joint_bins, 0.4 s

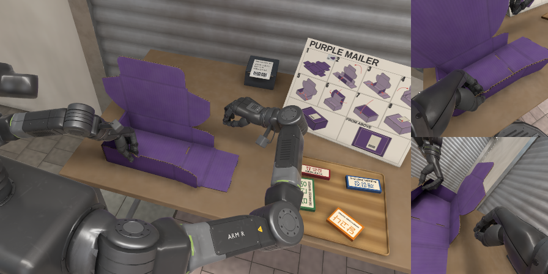R joints 60 43 -41 64 122 -69 -73, 595 -228 903, 16 51 -85, 27 80 53, 0, tips 14 44 123, 21 53 126, 4 53 124, -12 51 121, -28 53 110. L joints 59 33 -66 124 42 -85 81, 406 22 840, -17 -31 -94, -99 7 16, 0, tips 16 -40 124, 21 -52 125, 4 -52 124, -13 -50 121, -28 -50 110. Torso joints 238. Base. Camera -135 -420 1651, 64 23 -74, 35 -94 1

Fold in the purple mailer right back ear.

109 112 125 121 123 144 109 0 128 128 128 128 128 128 128 128 128 128 128 128 128 128 128 128 128 128 127 128 129 128 0 128 128 128 128 128 128 128 127 129 128 127 128 128 128 128 128 128 128 128
